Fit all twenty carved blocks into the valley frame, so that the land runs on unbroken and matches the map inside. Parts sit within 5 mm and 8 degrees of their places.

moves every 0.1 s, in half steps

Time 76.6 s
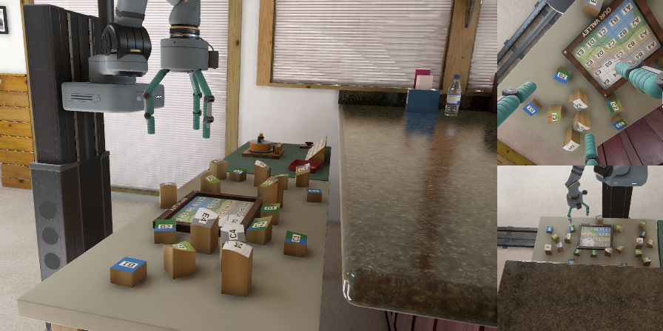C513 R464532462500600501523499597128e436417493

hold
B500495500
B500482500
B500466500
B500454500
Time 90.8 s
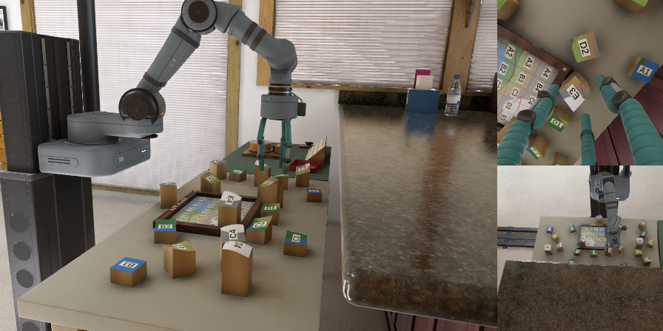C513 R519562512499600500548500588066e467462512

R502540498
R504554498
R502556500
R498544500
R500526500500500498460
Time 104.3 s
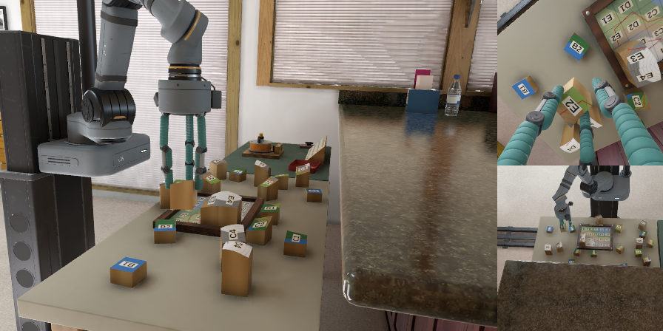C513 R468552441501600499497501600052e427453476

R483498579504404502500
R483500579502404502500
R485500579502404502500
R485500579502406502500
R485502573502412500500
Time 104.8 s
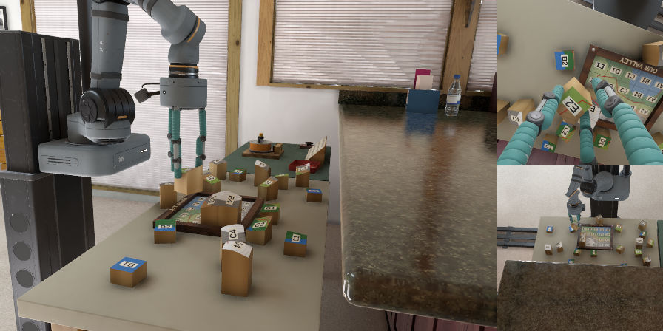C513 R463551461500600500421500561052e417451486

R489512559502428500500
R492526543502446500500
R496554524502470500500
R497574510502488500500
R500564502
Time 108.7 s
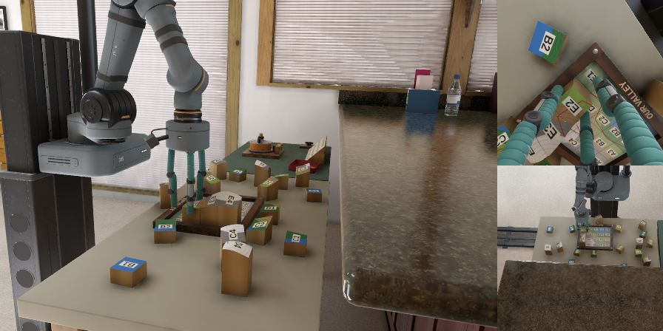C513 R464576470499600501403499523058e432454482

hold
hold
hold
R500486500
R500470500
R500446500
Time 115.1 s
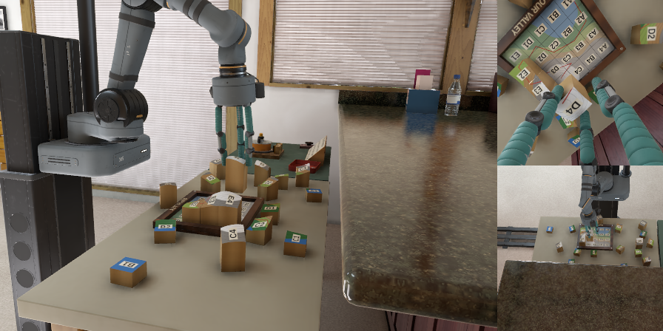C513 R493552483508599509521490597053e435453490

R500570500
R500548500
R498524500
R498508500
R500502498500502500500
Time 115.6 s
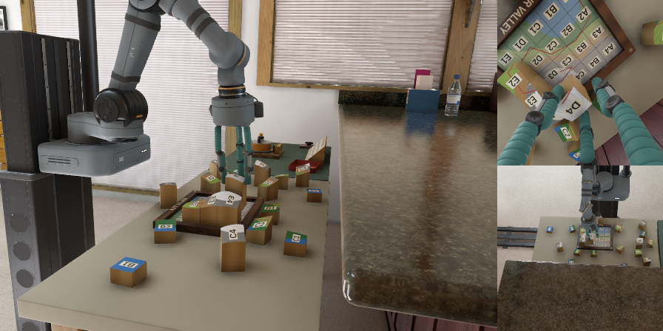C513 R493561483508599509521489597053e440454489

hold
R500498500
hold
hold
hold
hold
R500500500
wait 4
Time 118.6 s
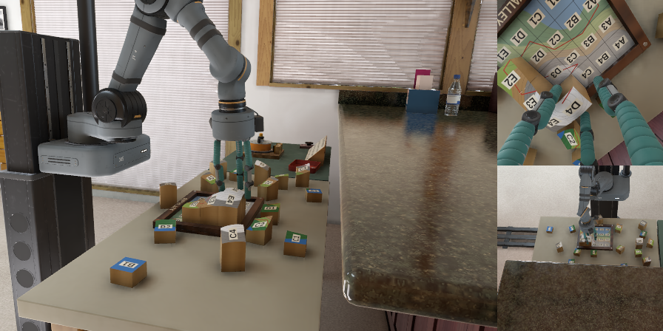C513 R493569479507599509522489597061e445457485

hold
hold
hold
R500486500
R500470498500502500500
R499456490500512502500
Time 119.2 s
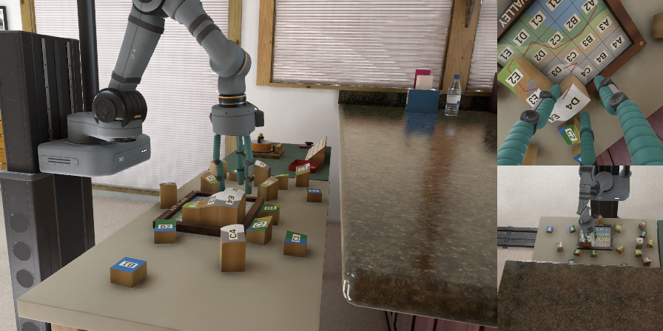C513 R493563478507599509525489596061e442455486

R500454480502526504500
R501470462502548504500
R501490446503568506506
R500498436503582508500
R500500430503588510500
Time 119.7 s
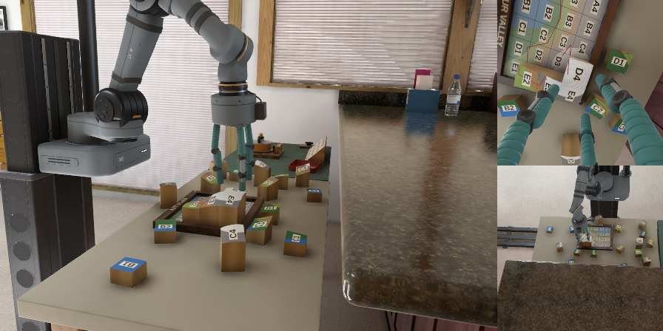C513 R493559466506600508573490568067e443456483

R500502430501590510500
R500502430501590508500
R500500430499590506500
R500500428499590506500
R500502430499590508500
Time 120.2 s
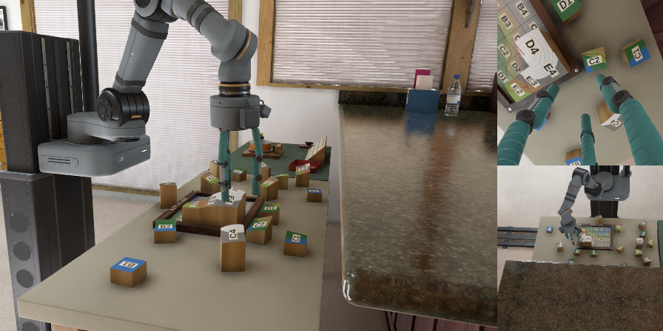C513 R494559446503600506599497490067e448460475

R500506430499590508500
R500508430497592506500
R500512428498592504500
R500514430496590504500
R500516430496588504500
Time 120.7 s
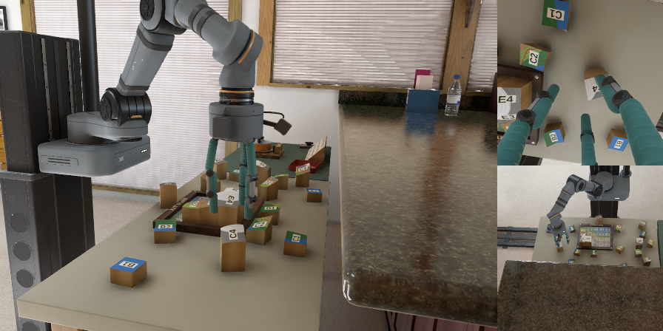C513 R494562427501600503557502418067e454467465

R502514438496580504500
R501512448498570502500
R501508464498548500500
R500504478498528500500
hold
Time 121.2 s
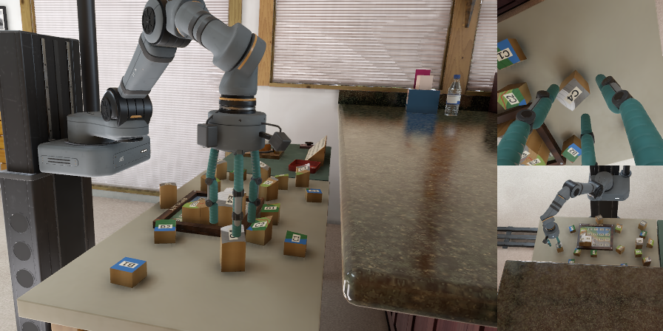C513 R494564417500600501513501401067e456475458

R502500498498502500500
hold
hold
R498512500
R498524500e499504492
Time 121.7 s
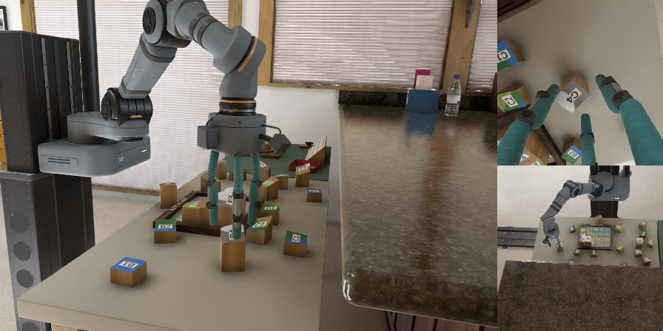C513 R494566417500600501513501401067e457475458

R500534500
R500536500
R500528500
R500516500500500500460
R500508500500500500460
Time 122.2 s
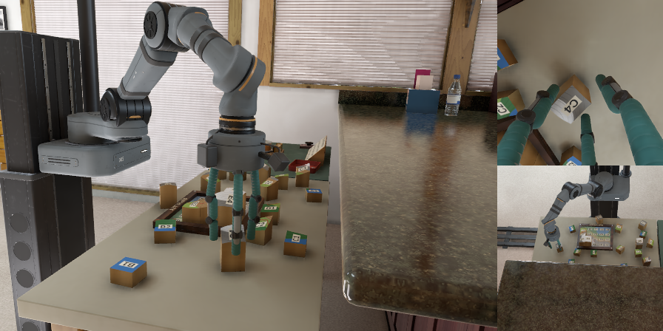C513 R494573417500600501513501401065e458477456

R500504500500500500460
R500502500500500500460
R500500500500500500460
R500500500500500500460
R500500500500500500460
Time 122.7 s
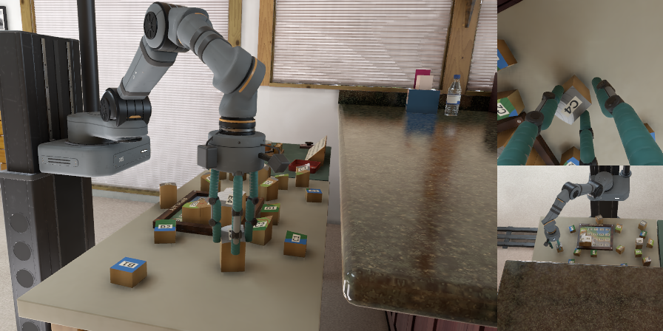C513 R494573417500600501513501401052e458477456

R500500500500500500460
hold
hold
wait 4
R501486508500492500500
R500468518500480500500
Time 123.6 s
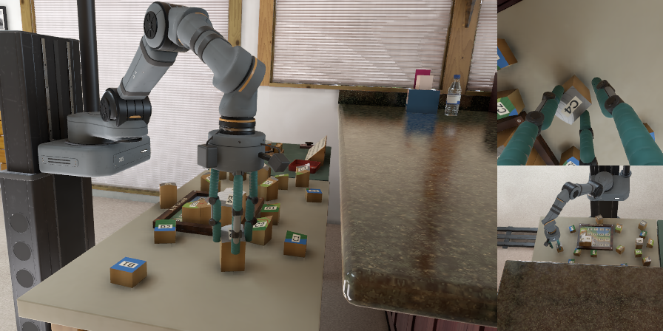C513 R494573417500600501515501401052e458476457

R500438540500458500500
R502416562500438500500
R503404579500422500500
R502410589502410502500
R502436591502406502500
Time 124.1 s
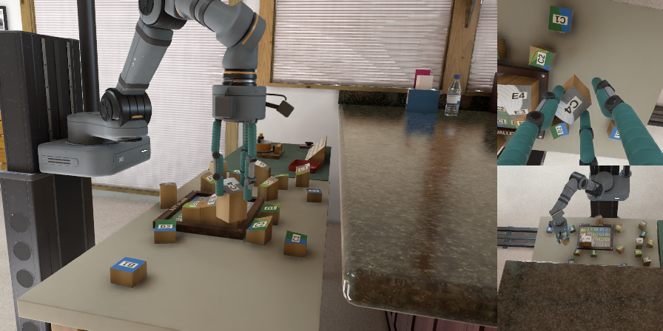C513 R495551434500600500569500427052e451463471

R504462591502406502500
R504484591502406502500
R504496593502406502500
R504500593502406500500
R504500591502406500500
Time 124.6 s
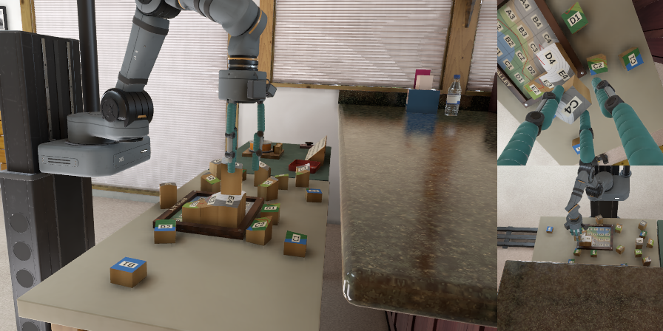C513 R495547458500600500600500507052e445456485

R504500589502408502500
R504500589502408502500e485492529
R504500591502406500500e486492527
R502498589502408500500e488494527
R503498581502418500500
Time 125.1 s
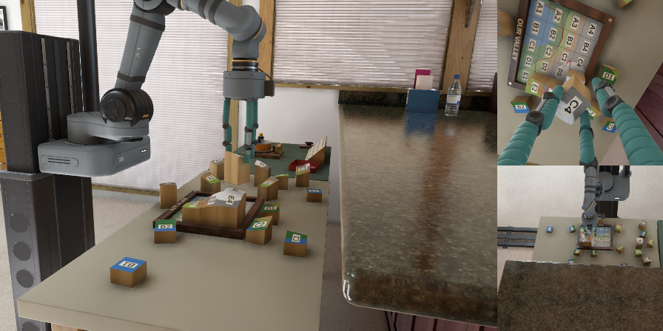C513 R496546482500600500558500581052e441454494

R502502566502430502500
R502514544502452502500
R502532526500474500500
R501558510500488500500
R500576504
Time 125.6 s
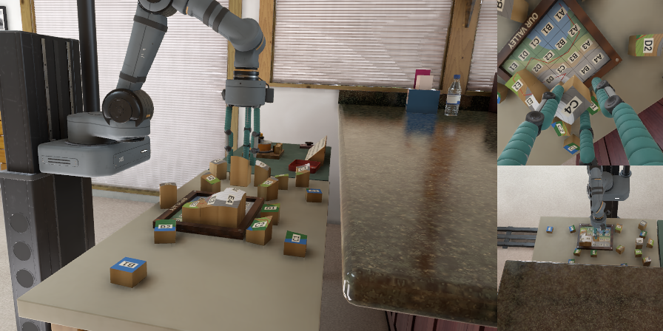C513 R496554493499600500522500598052e444454498

R500564500
R500540498500502498500
R498518498
hold
hold
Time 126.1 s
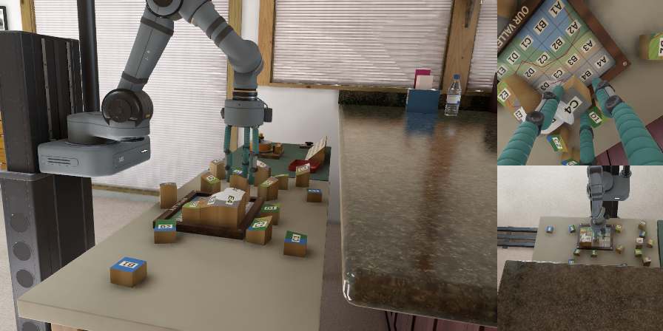C513 R496564493499600500522500597052e448456497

hold
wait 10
R499504494
R497506488
R497508488
R497508490
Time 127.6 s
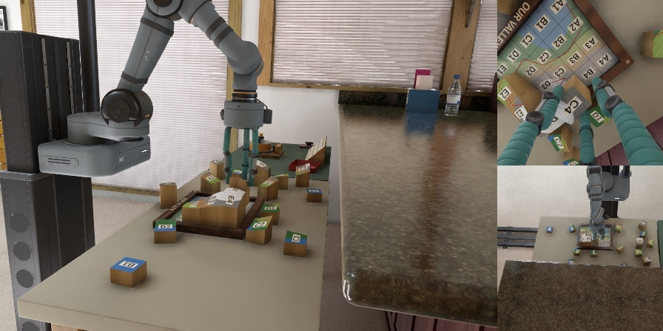C513 R495565491499600500522500597052e449456496

R499514494
R500520496
R500522498
R500522498
R502516498
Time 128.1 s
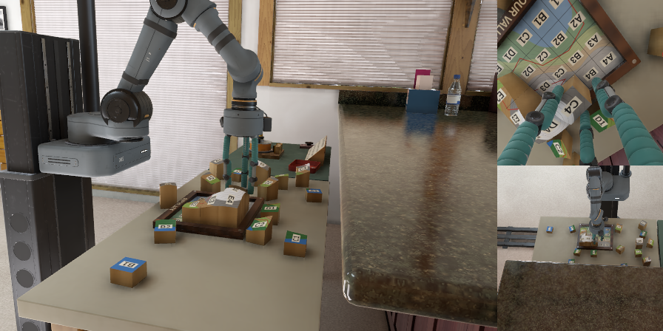C513 R495570490499600500522500597052e452458495

R502510498
hold
hold
R500500500
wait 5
R500500500500500500510
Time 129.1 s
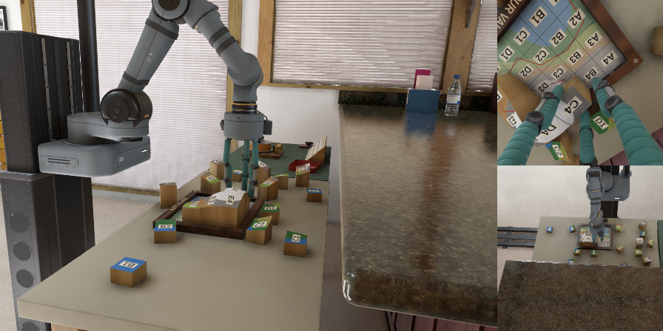C513 R496571490499600500522500597052e453458495

R500500500500500500508
hold
hold
hold
hold
R500484500
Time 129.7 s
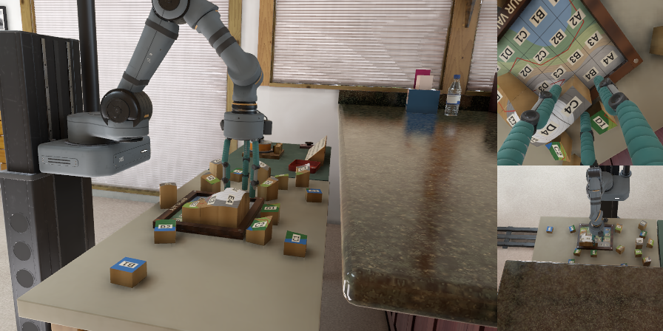C513 R496571490499600500522500597060e453458495

R500468500
R498452500500502500500
R496444500500506500500
R486460503500522500500
R473482506500540500506
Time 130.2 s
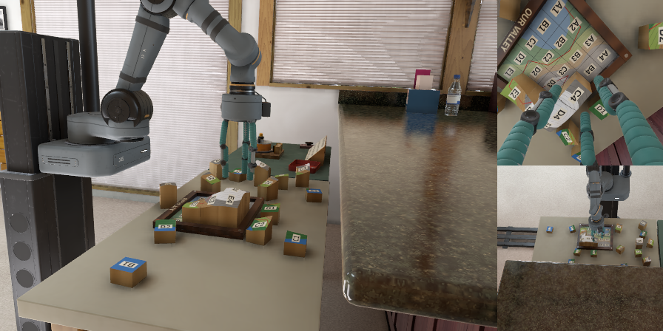C513 R494560490500600500534500594060e445455496

R459496508500562502500
R449500509500580502500
R441500511500590500500
R439500513500594500500
R439500513500594500500
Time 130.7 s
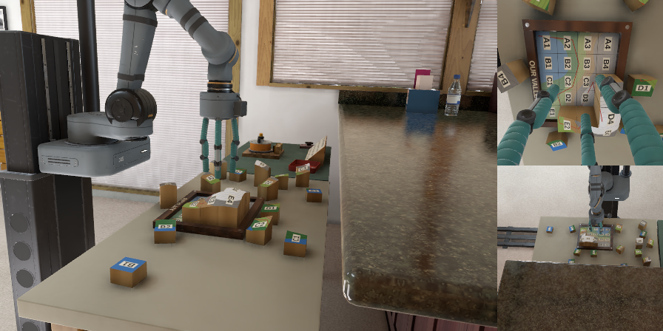C513 R479560493500600500590500543066e433451500

R439502513502594502500
R439506511502596502500
R441510509500590502500e456498516
R457510508500568502500e463500487
R471508505500546502500e474500457
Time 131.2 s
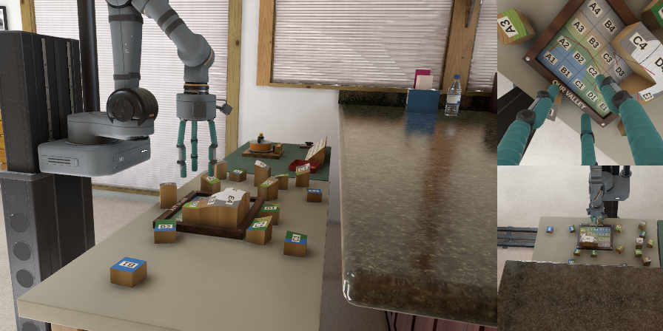C513 R465562496500600500595500469066e420451503

R478506504500534502500e478500452
R478506504500532500500e482498458
R480506504502532500500e485498467
R476506504502538500500e485500470
R465510507502554500500e477500466
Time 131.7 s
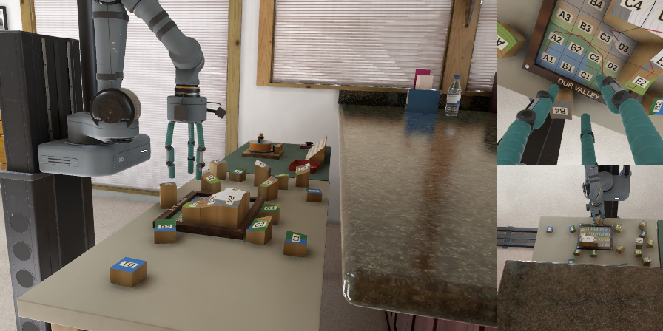C513 R458563496499600499579500439066e415450493

R455512510502568500500e471500465
R451512510502574500500e470502471
R453512510502574500500e470502479
R463510509502558500500
R475506506502536500500
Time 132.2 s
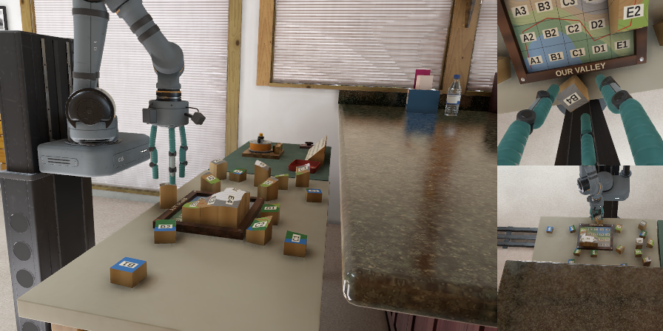C513 R447566498500600500530500405066e408451486

R490504505502518502500
hold
hold
R500510500500500500500
R500520500
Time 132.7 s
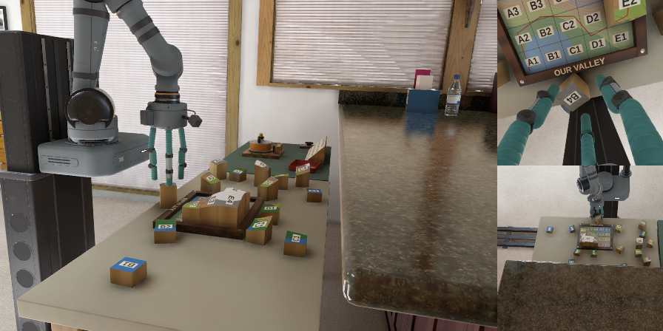C513 R446568498499600500525500403066e408451486

R500528500
R500528500
R498522502e497520508
R500514500500500498460
R496508502500500498460
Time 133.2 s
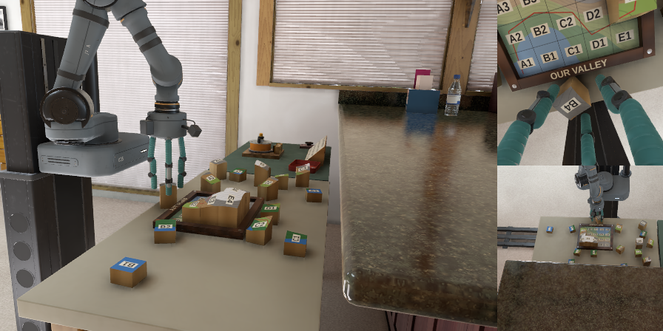C513 R446574498499600500525500403064e411454488

R502504502500500500460
R504502500500500500460
R500500500500500500460
R498500500500500500460
R500500500500500500460
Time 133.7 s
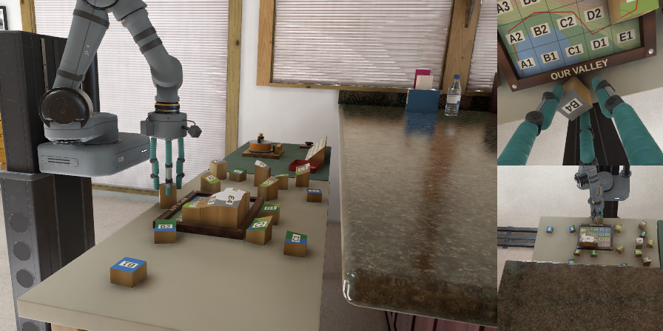C513 R446574499499600499525500403052e412454489

hold
hold
hold
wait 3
R500486500
R500466500e466496495
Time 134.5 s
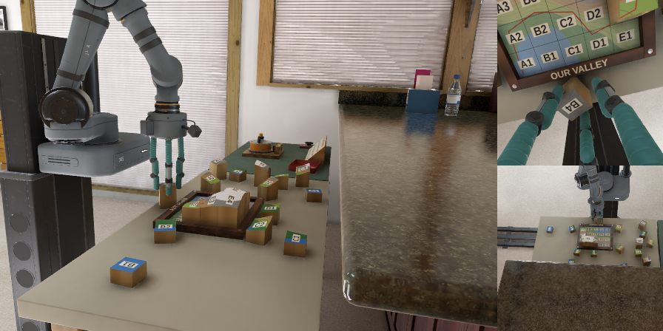C513 R446573499499600499525500403052e410454488

R504434500500496500500
R508412501500486500500
R524408502500466500500
R540420504500446502500
R554446505500424502500
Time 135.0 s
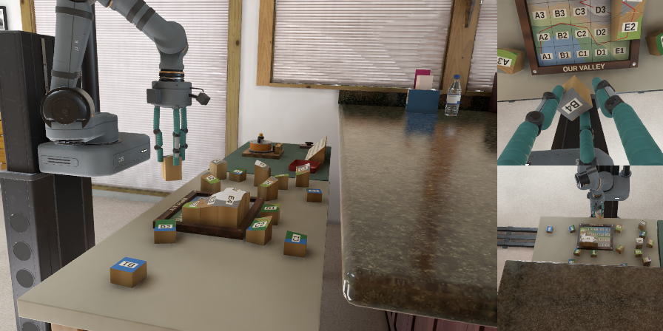C513 R451552499500600500548500412052e401451485

R564476506500410502500
R568494506500404500500
R568498506500404498500
R566500506500404498500
R566500506500402498500
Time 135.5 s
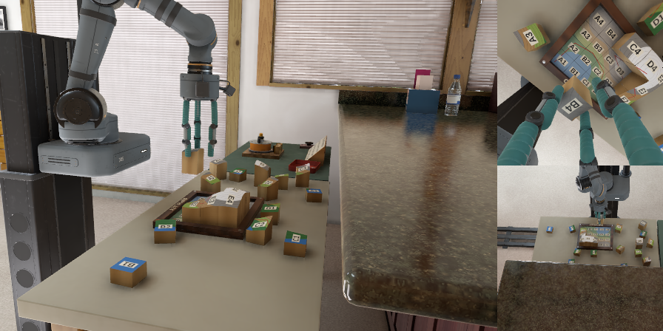C513 R468549501498600500598502480052e416453488

R568500506500402498500
R568500506500402498500
R566500508500404498500
R566500508500404498500
R566500506500404498500
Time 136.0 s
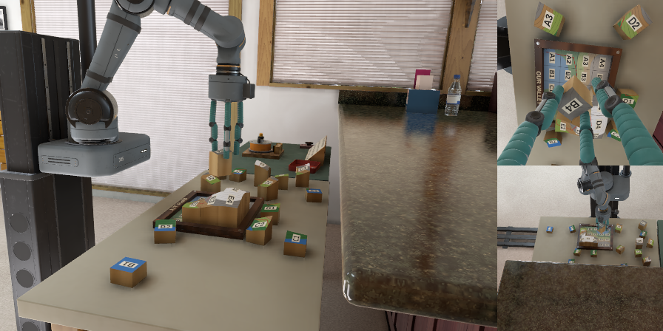C513 R486549503499600500576501565052e432456491

R562500504500408498500
R550508504500424498500e542522506
R538520503500444498500
R520548502500468498500
R510570501500486498500
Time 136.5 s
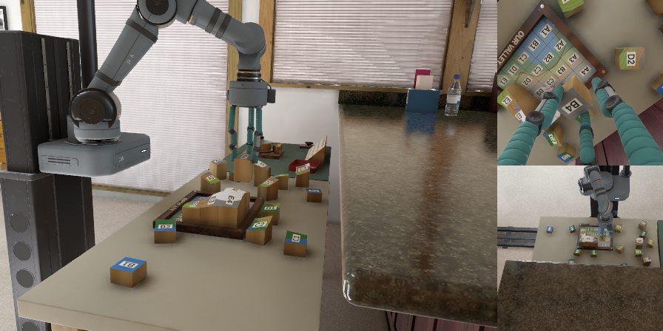C513 R498554504499600500524500597052e444462493

R502564500
R498542500
R496520500
hold
hold
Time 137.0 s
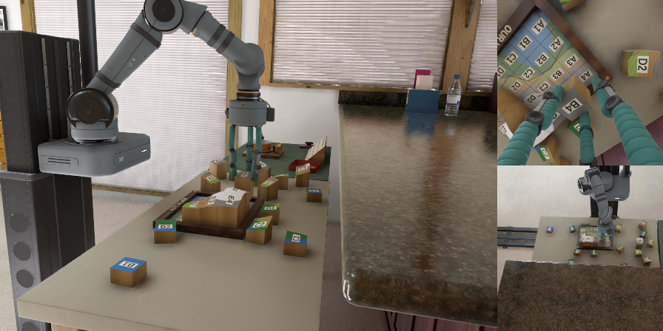C513 R498565504500600500523500597052e446464494

hold
R500500500
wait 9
R499502492
R497506486
R497508486
R499510490
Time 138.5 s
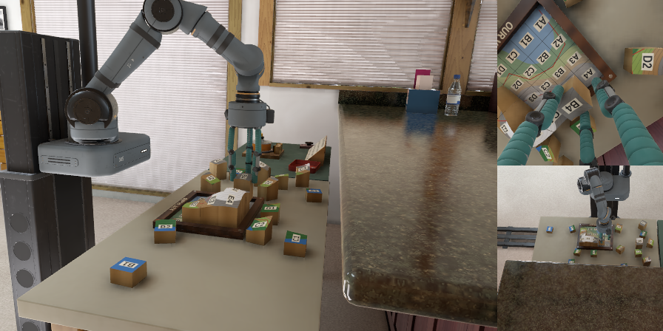C513 R498566502500600500523500597052e446465493

R499516494
R498520496
R500522496
R502522496
R502516498
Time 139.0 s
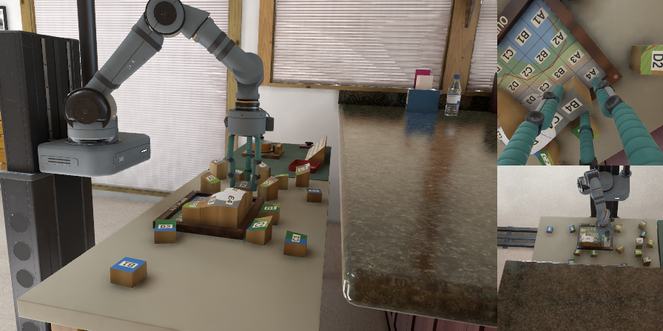C513 R498571501500600500523500597052e448467492

R502510498
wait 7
R500502500500500500510
R500502500500500500508
hold
hold
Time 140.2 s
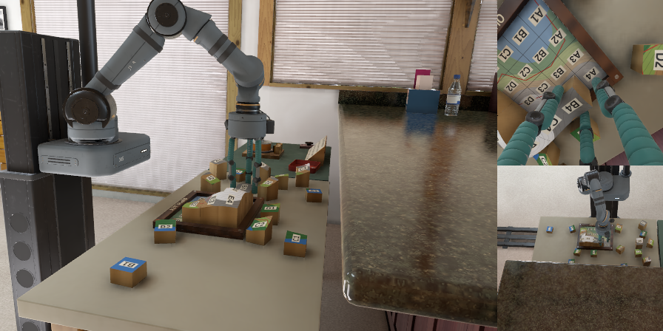C513 R498572500500600500523500597052e449467492

hold
hold
hold
hold
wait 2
R500484500
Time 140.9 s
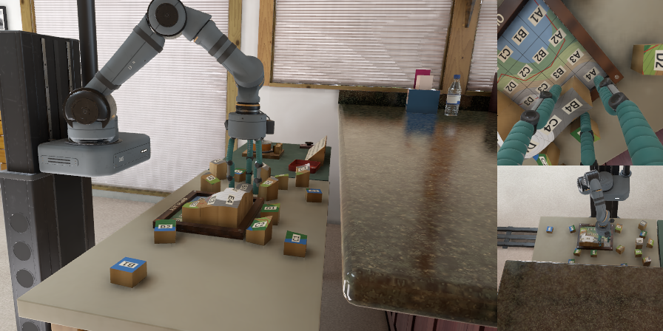C513 R498573500500600500523500597060e449467492

R500466504500502500500
R506448523500516500500
R514442545500532500506
R525460579500554500500
R532484607500576502500
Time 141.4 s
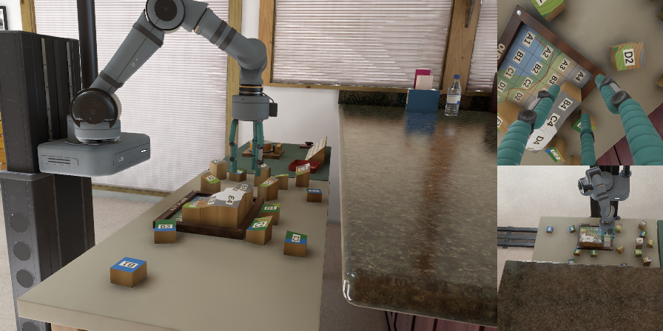C513 R502561513500600501552500586066e451465500

R539498628500590502500
R540502634500594500500e549532577
R538502634500596500500
R538500630500594500500
R537500622500588498500
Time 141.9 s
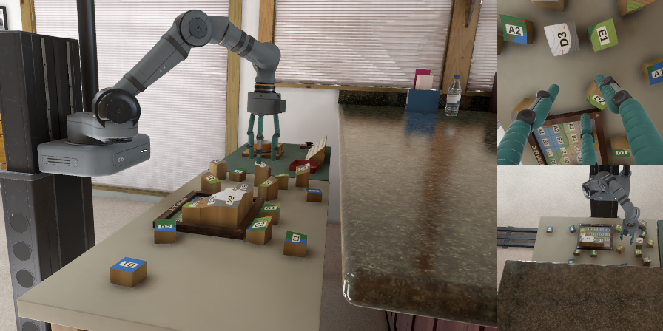C513 R511561545498600500597502523066e462472518

R532502607500576498500
R521500574500554498500
R514500541500532498500
R507500517502514498500
hold
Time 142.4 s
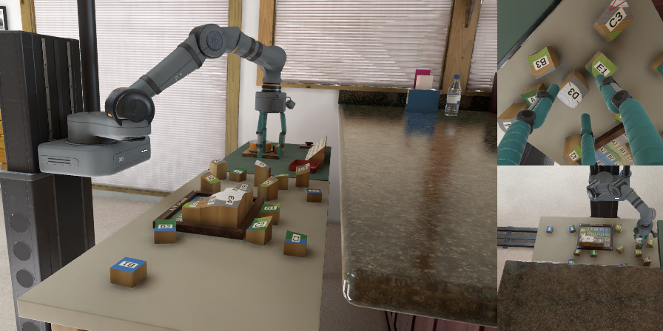C513 R516561563499600499598501479066e469477531

hold
R500514500
R502532498
R502542496
R502542498
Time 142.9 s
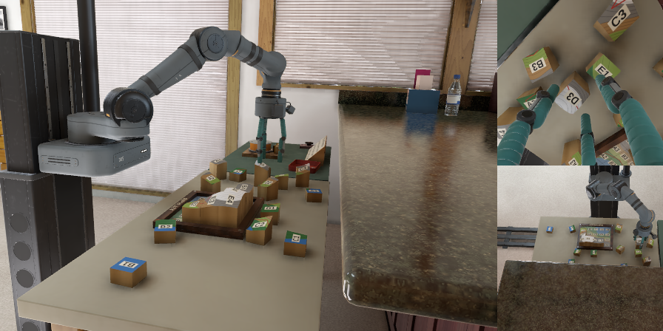C513 R516566562499600500598501480066e469479531

R500534502
R500522500500498498460
R500512498500498498460
R500504500500500500460
hold
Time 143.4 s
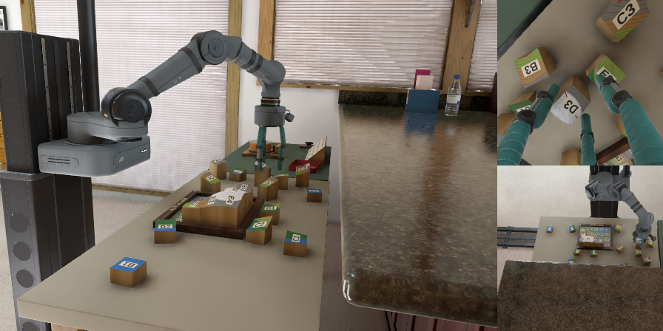C513 R516572562499600500598500480066e470481531

hold
hold
R500500500500500500460
R500500500500500500460
R500500500500500500460
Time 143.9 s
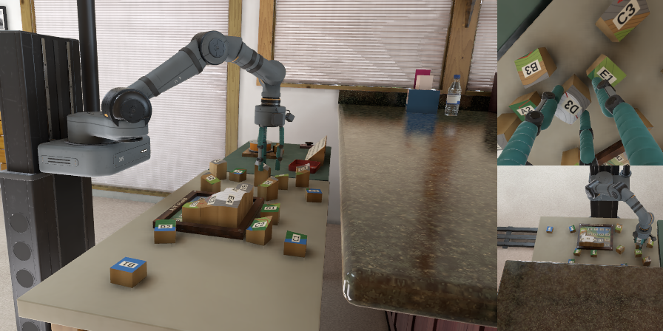C513 R516572563499600500598501480053e470481531

R500500500500500500460
R500500500500500500460
hold
hold
hold
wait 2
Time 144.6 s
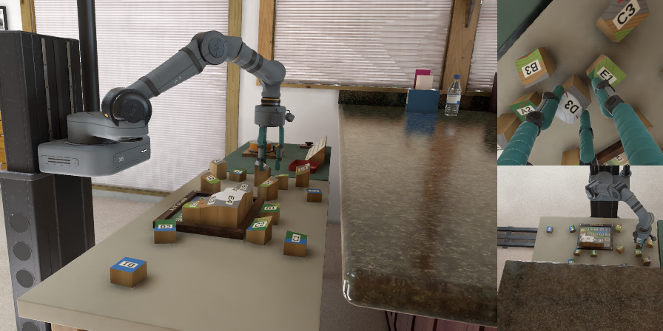C513 R516572563499600500598501480052e470481531

R495486491500490500500
R488466481500478500500
R478436460500456500500
R469412441500434500500
R461402424500416502500
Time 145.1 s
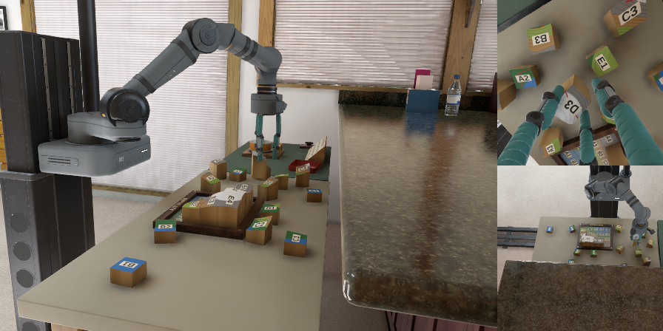C513 R512559555500600500599500512052e463472524

R455410418500408502500
R454438413498404502500
R454468413498402502500
R456488414498402504500
R456496414498402504500e453486446
